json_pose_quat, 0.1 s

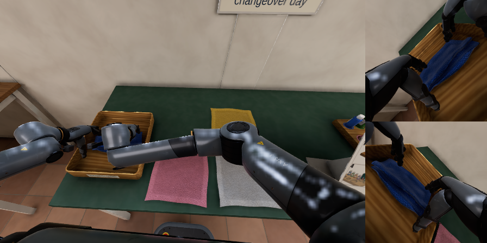R 450 263 72, -3 -1 -100, 97 23 -3, 96, tips 16 -11 123, 29 104 124, 6 104 125, -18 105 121. L 435 431 69, -3 -1 -100, -98 18 3, 96, tips 17 11 123, 29 -104 124, 6 -104 125, -18 -104 121. Base. Head 4 50. Camera 127 6 629, 64 5 -77, 7 -100 0
{"right": {"position": [0.450, 0.263, 0.072], "rotation": [0.010, -0.619, -0.785, 0.012], "gripper": 0.096, "thumb": [0.016, -0.011, 0.123], "index": [0.029, 0.104, 0.124], "middle": [0.006, 0.104, 0.125], "ring": [-0.018, 0.105, 0.121]}, "left": {"position": [0.435, 0.431, 0.069], "rotation": [0.013, 0.639, -0.769, -0.007], "gripper": 0.096, "thumb": [0.017, 0.011, 0.123], "index": [0.029, -0.104, 0.124], "middle": [0.006, -0.104, 0.125], "ring": [-0.018, -0.104, 0.121]}, "base": [0.000, 0.000, 0.000], "head": [0.072, 0.873]}

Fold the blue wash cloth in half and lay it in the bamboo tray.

{"right": {"position": [0.447, 0.264, 0.058], "thumb": [0.017, -0.013, 0.122], "index": [0.029, 0.106, 0.124], "middle": [0.006, 0.107, 0.125], "ring": [-0.018, 0.107, 0.121]}, "left": {"position": [0.431, 0.432, 0.056], "rotation": [0.014, 0.639, -0.769, -0.012], "thumb": [0.017, 0.013, 0.122], "index": [0.029, -0.106, 0.124], "middle": [0.006, -0.107, 0.125], "ring": [-0.018, -0.107, 0.121]}, "head": [0.073, 0.873]}
